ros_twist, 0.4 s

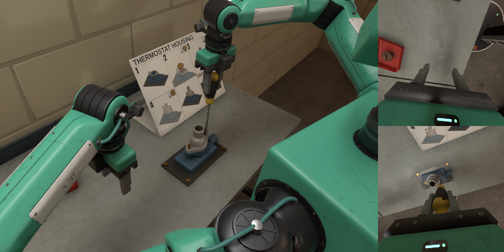R 489 -19 284, 0 0 -100, 12 -99 0, 33. L 376 338 221, 1 0 -100, -97 -25 -1, 60. Base. Camera -11 444 738, 58 -46 -67, -57 -82 6

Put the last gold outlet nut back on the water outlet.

right_twist: {linear: {x: 0.000, y: 0.000, z: -0.014}, angular: {x: 0.00, y: 0.00, z: 0.00}}
right_gripper: {position: 0.023}
left_twist: {linear: {x: 0.000, y: 0.000, z: 0.000}, angular: {x: 0.00, y: 0.00, z: 0.00}}
left_gripper: {position: 0.060}
cmd_vel: {linear: {x: 0.000, y: 0.000}, angular: {z: 0.000}}
